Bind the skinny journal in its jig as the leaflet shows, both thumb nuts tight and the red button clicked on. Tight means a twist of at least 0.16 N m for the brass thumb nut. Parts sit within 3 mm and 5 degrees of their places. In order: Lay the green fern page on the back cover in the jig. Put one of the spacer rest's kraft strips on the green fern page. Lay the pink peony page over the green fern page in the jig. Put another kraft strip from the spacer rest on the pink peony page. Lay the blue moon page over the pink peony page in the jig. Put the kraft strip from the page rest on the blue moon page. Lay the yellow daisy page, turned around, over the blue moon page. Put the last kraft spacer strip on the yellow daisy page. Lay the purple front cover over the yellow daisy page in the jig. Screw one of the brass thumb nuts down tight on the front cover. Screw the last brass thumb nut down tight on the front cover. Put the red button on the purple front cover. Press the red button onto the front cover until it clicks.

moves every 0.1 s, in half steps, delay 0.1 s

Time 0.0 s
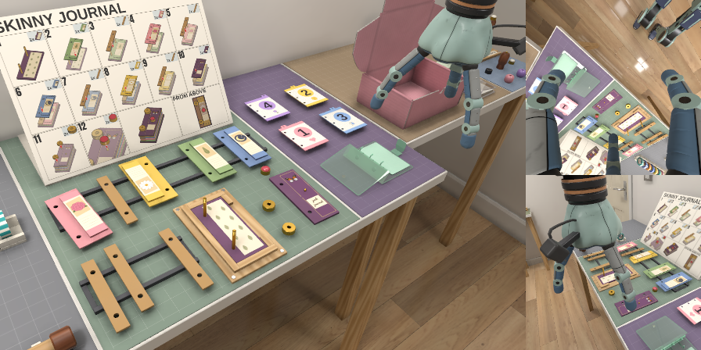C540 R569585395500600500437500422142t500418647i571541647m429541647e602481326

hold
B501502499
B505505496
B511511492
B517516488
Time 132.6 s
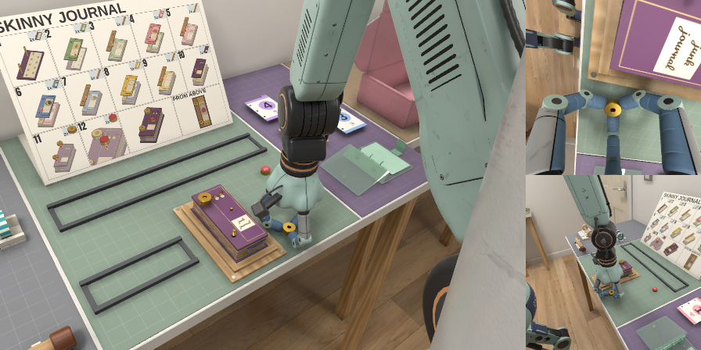C540 R521646386500600500468500595020t500481632i515509633m485509633e528501356

hold
Rm502499499
hold
R500498500
R500490500
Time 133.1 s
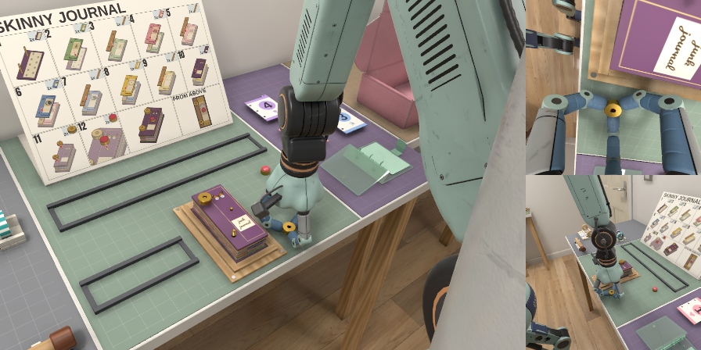C540 R521646386500600500468500595020t500481632i515509632m485509632e528501356

R501480498500498500500
R497460496500486500500
R491440495498470499500
R484424491498448499500
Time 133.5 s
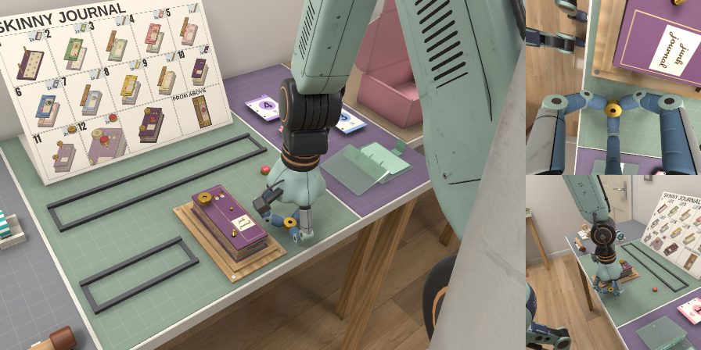C540 R521641385500600500464500593020t500481632i515509632m485509632e529498353

R479422488500428500500i498498499
R477442487500418500500i497498498m503498498
R479470488498418499500t500502499
R476488489498418499500
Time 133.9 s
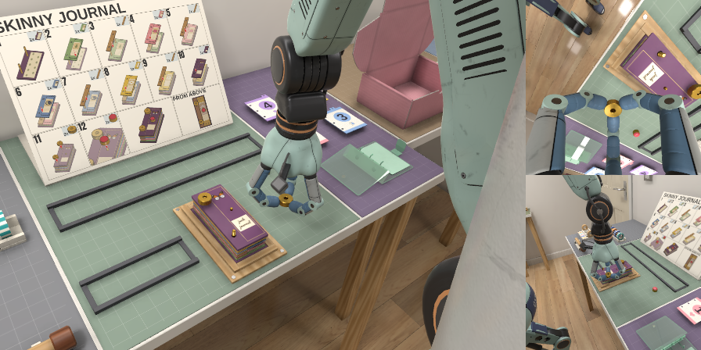C540 R517626383500600500424500565020t500481632i516509632m485509632e531488341

R476496489500418500500
R477500487500418500500
R477502487500416500500
R477502487498416499500i497498498
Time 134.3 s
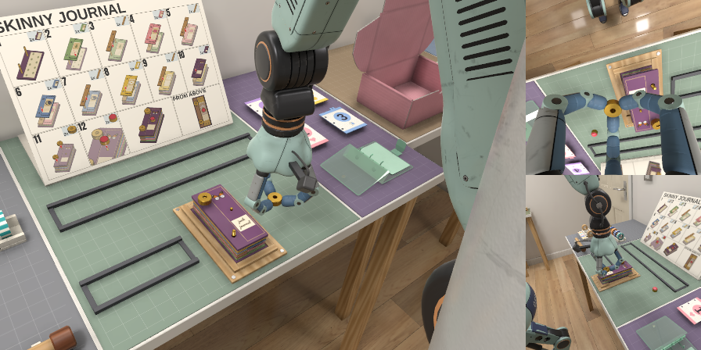C540 R512624380500600500400500508019t500481632i515508632m485508632e529487338

R477500487498418499500
R477500487499418502500
R477500487499418502500
R479500488500418500500
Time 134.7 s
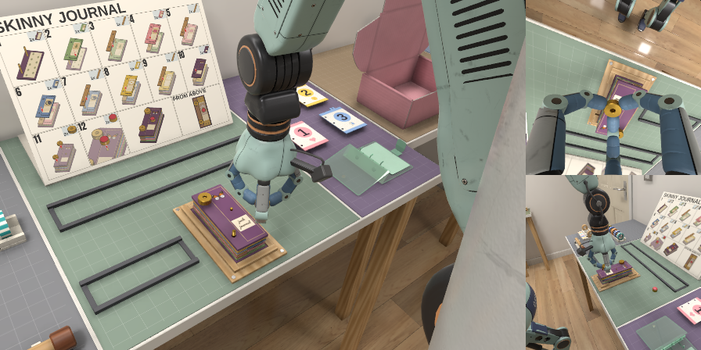C540 R507625378500600500415500447019t500481632i515508632m485508632e527487337

R479500488500418500500
R479502488500424500500
R481502489500430500500
R483504490500438500500
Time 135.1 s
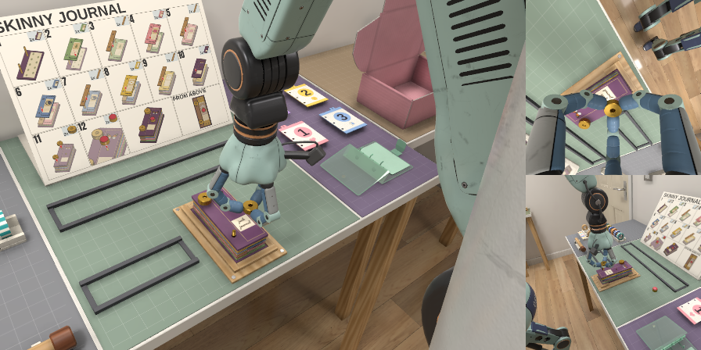C540 R502625375500600500459500409019t500481632i515508632m485508632e525487336

R486504492500446500500
R486504492500448500500
R486504492499450502500
R488504493499456502500
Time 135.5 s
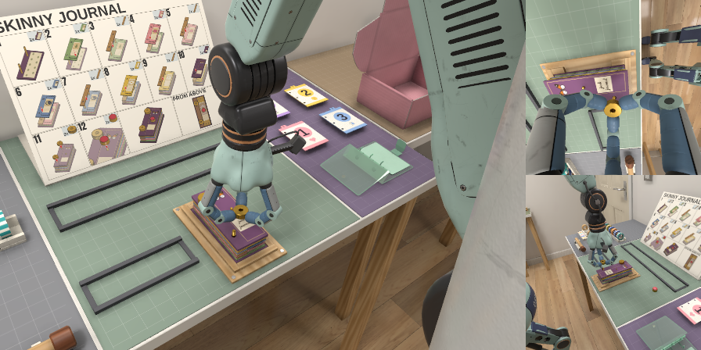C540 R499626373501600500502500400019t500481632i515508632m485508632e523488336

R491504495500466500500
R495502497500482500500i498498499
Rt500501500m502499499
R500500500500500500500
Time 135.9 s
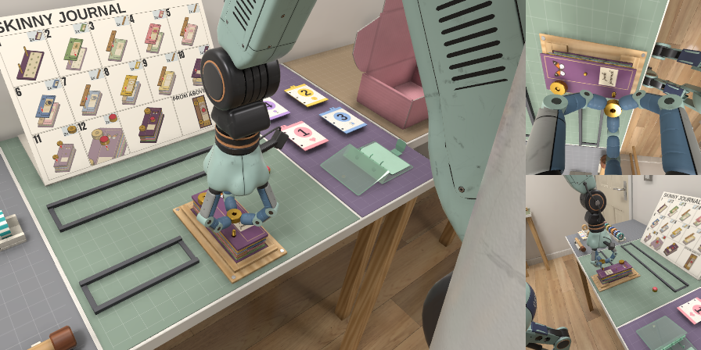C540 R497627372500600500527500404019t500481632i515508632m485508632e522488336

Ri498499499
R500502500
R502512501
R503524499
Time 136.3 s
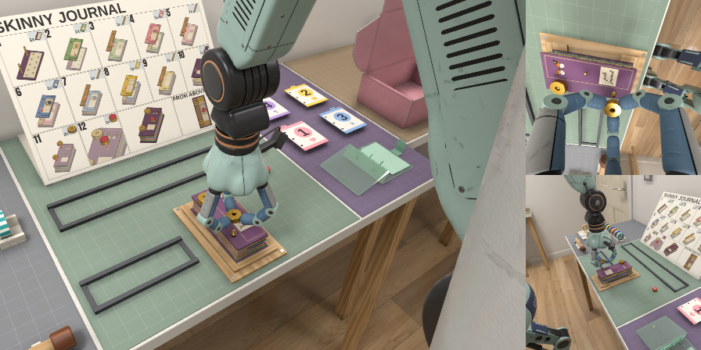C540 R497627372500600500527500404020t500481632i516508632m485508632e522488336

R501524498
R501518498
R500512500
R500512500
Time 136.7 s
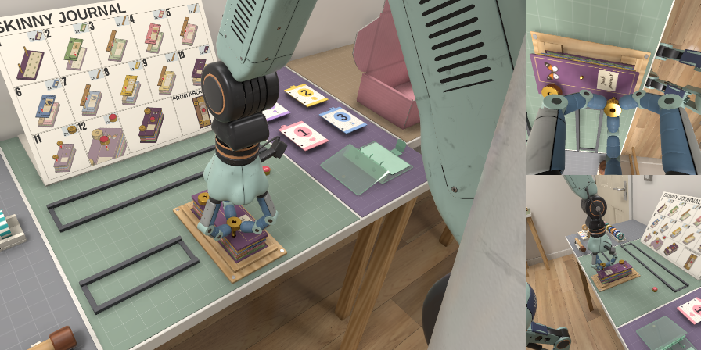C540 R497631372500600500527500404020t500481632i516508632m485508632e520491339

R500512500
R500512500
hold
hold
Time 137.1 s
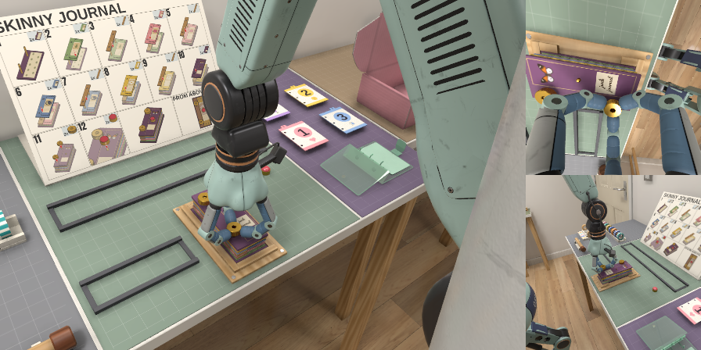C540 R497634372500600500527500404020t500481632i516508632m485508632e519493341

hold
hold
R500500500500548500500t500502499i498498499m502498499
R500500500500598500500
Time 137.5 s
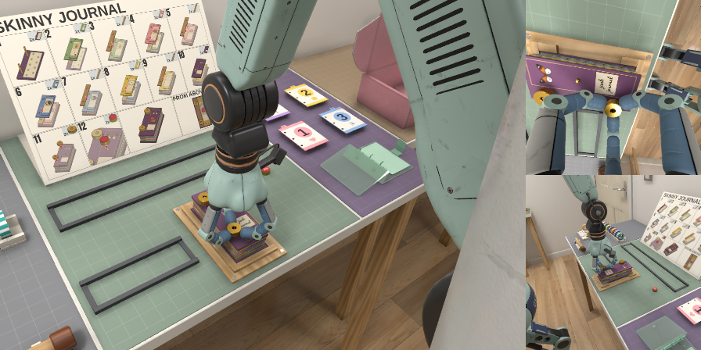C540 R497634372500600500523500403020t500481632i516508632m485508632e519493341

R499502502500616500500i497498499
R499502502500618500500i496498498m502497498
R499500502500618500500t500503499m503497498
R499500502500618500500i495498498
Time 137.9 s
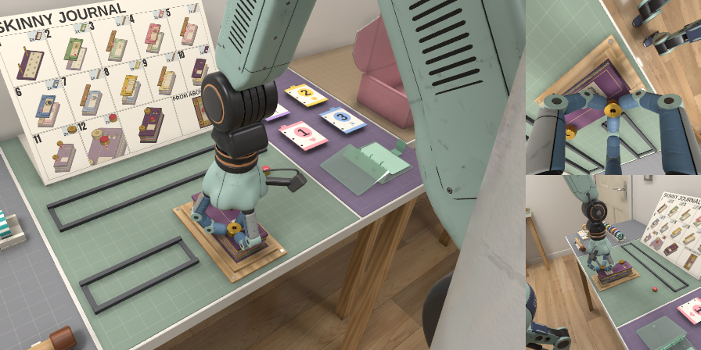C540 R497634372500600500441500419019t500481632i516508632m485508632e519493341

R499500502500618500500t500503498
R499500502500618500500m503497498
R499502502500618500500
R499502502500618500500
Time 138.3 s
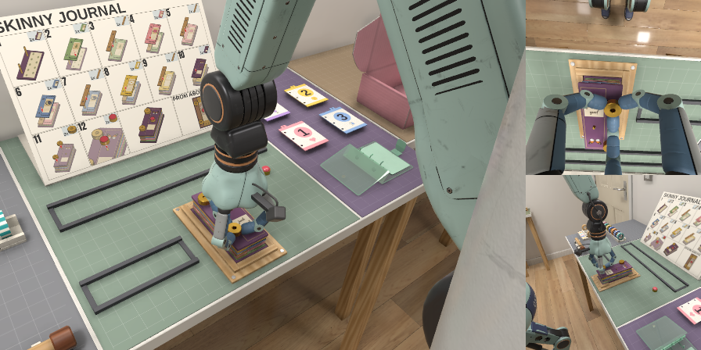C540 R497634372500600500400500494019t500481632i515508632m485508632e519493341

R499500502500616500500
R501500503502618501500
R501500503502618501500
R502500501500618500500
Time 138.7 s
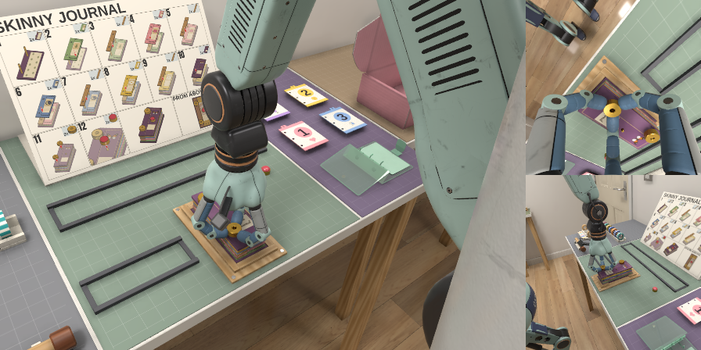C540 R497634372500600500432500573019t500481632i515507632m485508631e519493341

R502500501500618500500
R502502501500620500500
R500500500500618500500
R500500500500618500500
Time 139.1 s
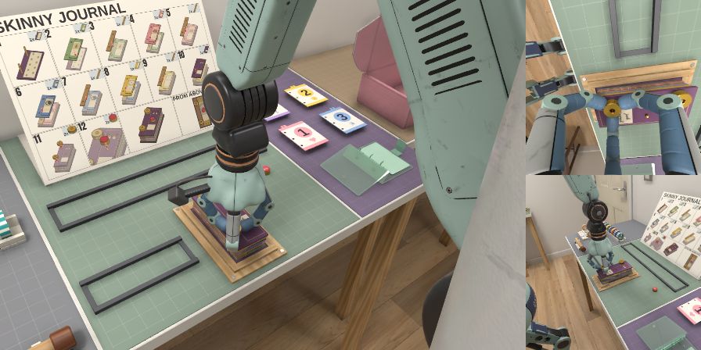C540 R497634372500600500514500599019t500481632i515507632m485507631e519493341

R500502500500618500500
R501502498500618500500
R501500498501616498500
R500500500501616498500
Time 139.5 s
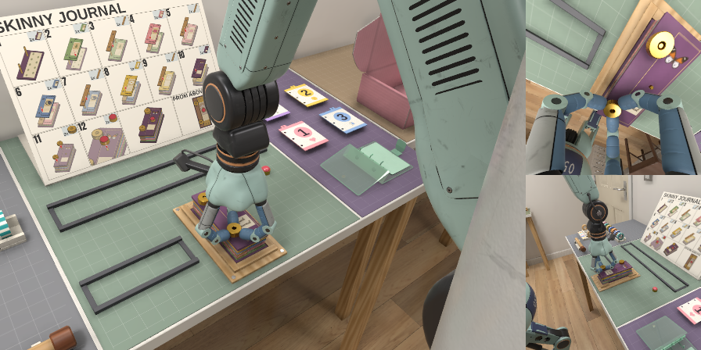C540 R498634372500600499585500552019t500481632i515507632m485508632e519493341

R500502500502618501500
R500500500502620501500
R498500499500618500500
R498502499500610500500t500502499i497499498m503498498
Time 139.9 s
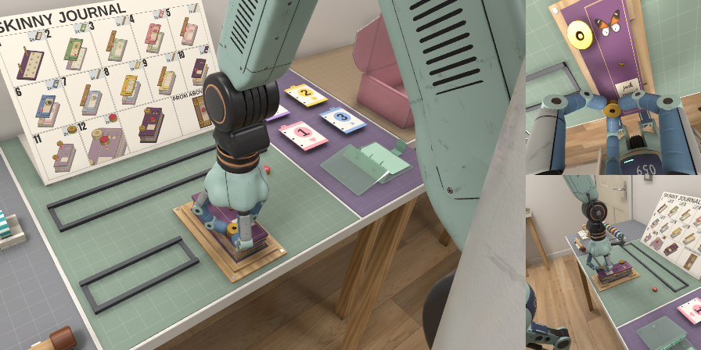C540 R498634372500600500595500468019t500481632i515508632m485508632e519493341

R500502500500570500500t500501500i499499500m501499500
R500500500500528500500t500499500i501500500m499500500
Rt500496500i503501500m497501500
R500502500500492500500t500495500i504502500m496502500
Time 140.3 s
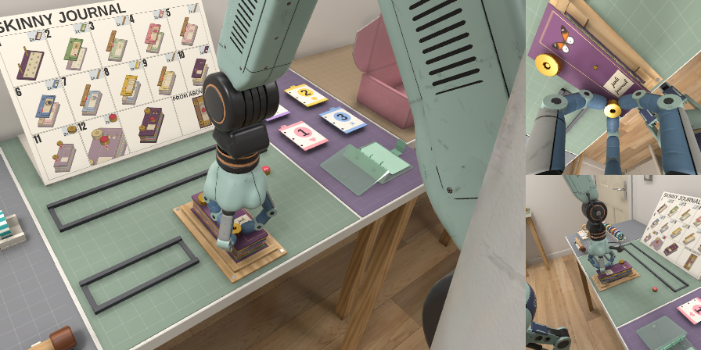C540 R497634372500600500572500431021t500481632i516508632m484508632e519493341

R500502500500450500500i503502500
R500500500500404500500t500499500i503502500
R500500500500384500500i502502500m499502500
R499500502500380500500
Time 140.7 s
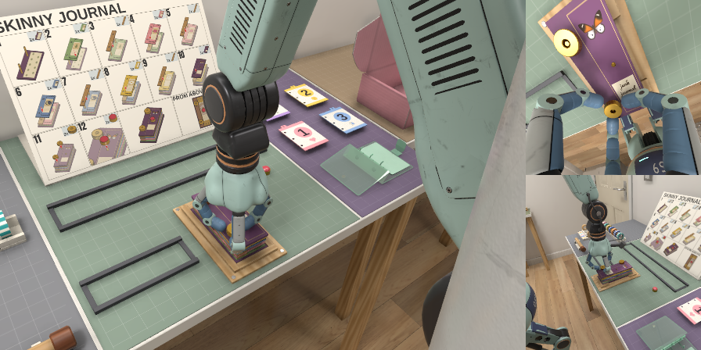C540 R497634372500600500596500472029t500477632i519510632m481510632e519493341

R499500502500380500500
R500498500498382499500
R500498500498380499500
R500500500500378500500
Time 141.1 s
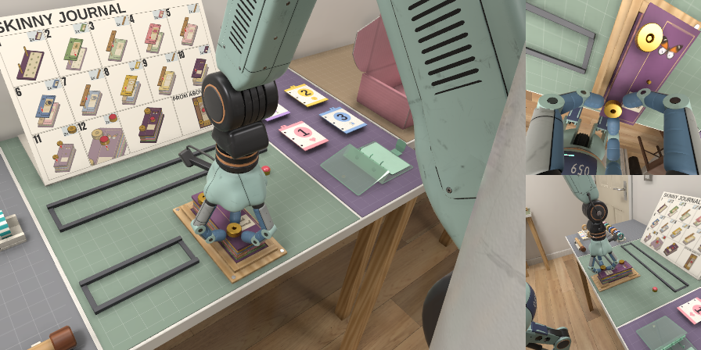C540 R497634372501600499582500558030t500477632i520511632m480511632e519493341

R500500500500380500500t500499501m499500501
R500500500500382500500
R500500500500382500500
R500500500498380499500
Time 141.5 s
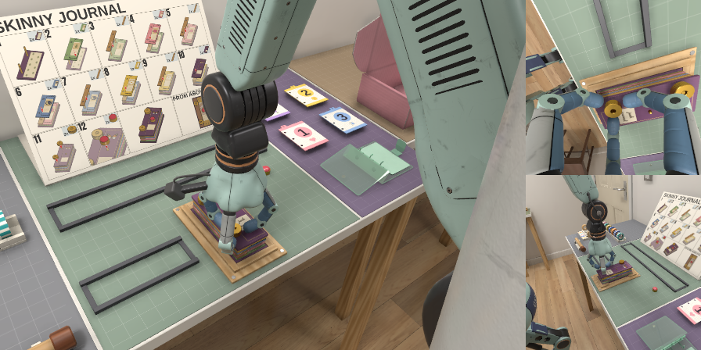C540 R497634372500600500506500600031t500476633i520511632m480511633e519493341

R500500500498380499500
R500500500500380500500
R500500500500380500500
R500500500498380499500
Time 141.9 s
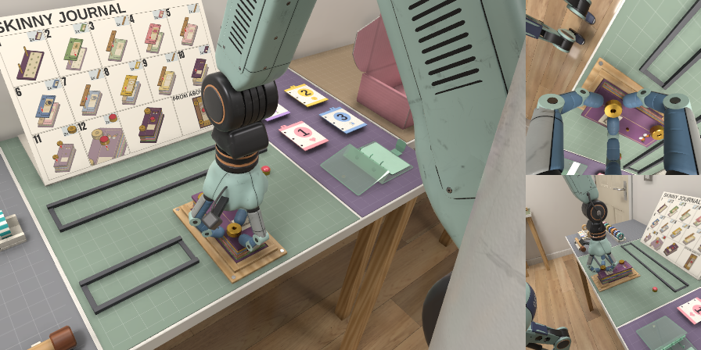C540 R497634372500600500425500566031t500476633i520511632m480511633e519493341

R500500500498382499500
R500500500500380500500
R500500500500380500500
R500500500500380500500
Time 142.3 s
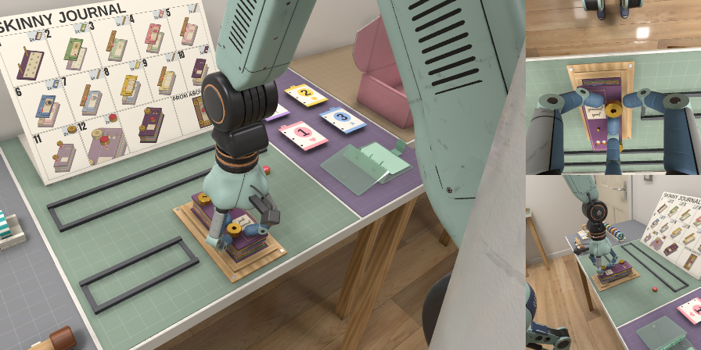C540 R497634372500600500402500483031t500476633i520511632m480511633e519493341

R500500500500380500500
R500500500498380499500
R500500500498382499500
R500500500500380500500t500506500i496498500m505498500
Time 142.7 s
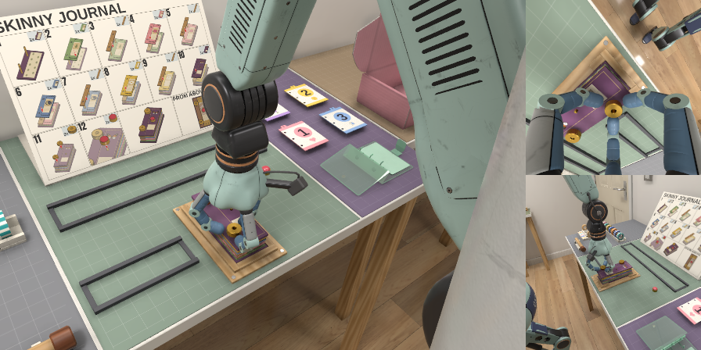C540 R497634372501600499452500412031t500476633i520511632m480511633e519493341

R500498500500380500500
R500498500500388500500m505497500
R500500500500430500500t500504499i496498500m505497499
Ri496498500
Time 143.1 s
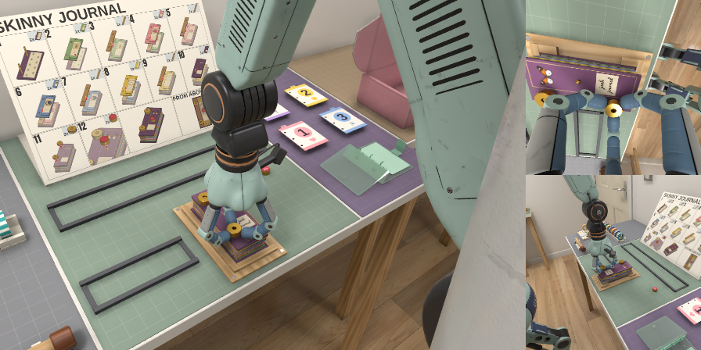C540 R497634372500600500532500405022t500482633i517510632m484509633e519493341

R500500500500496500500t500499499i498499500m500500499
Rt500500499i498499498m503498498
Rt500502498i497498497m505498497
R500500500500508500500
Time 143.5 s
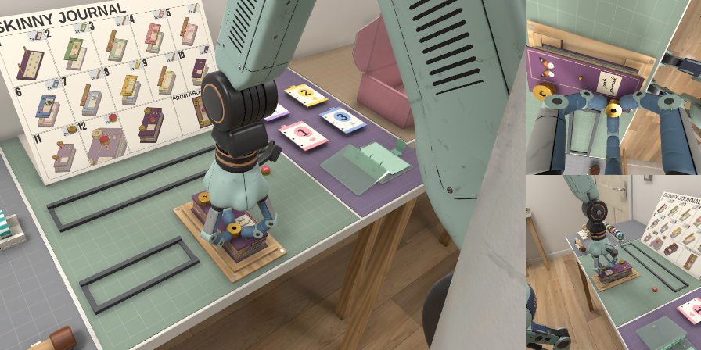C540 R497634372501600500537500407020t500482632i516509633m484508633e519493341

R500500500500550500500
R500500500500596500500
R500500500500616500500
R502500501502618501500i496499498m504497497
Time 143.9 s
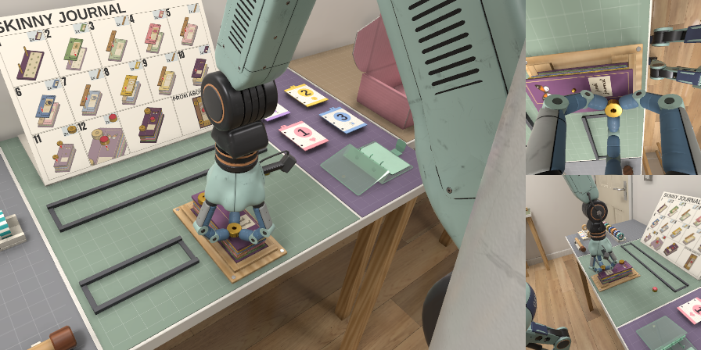C540 R497634372500600500490500401019t500482632i516508632m485509633e519493341

R502500501502620501500t500503499i495499497m505496497
R500500500500620500500
R500500500500620500500i495498497
R500500500500620500500
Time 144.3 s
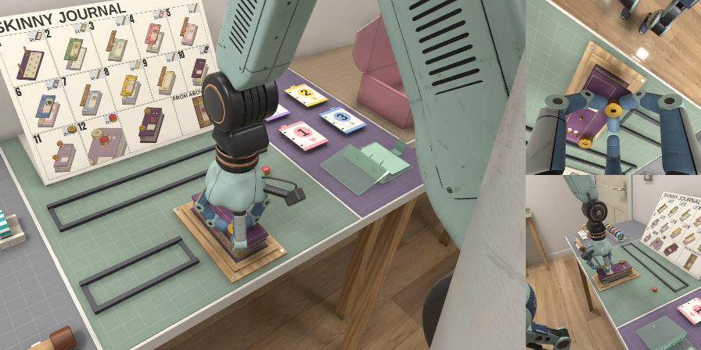C540 R497634372500600500416500445019t500482632i516508632m485508632e519493341

R500500500500620500500
R500500500500620500500
R500500500500620500500
R500500500500620500500
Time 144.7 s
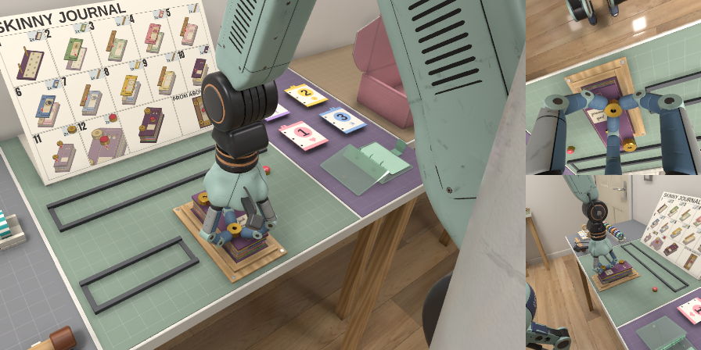C540 R497634372501600500405501532019t500482632i516508632m485508632e519493341

R500500500502620501500
R498500499502620501500
R498500499500620500500
R500500500500620500500
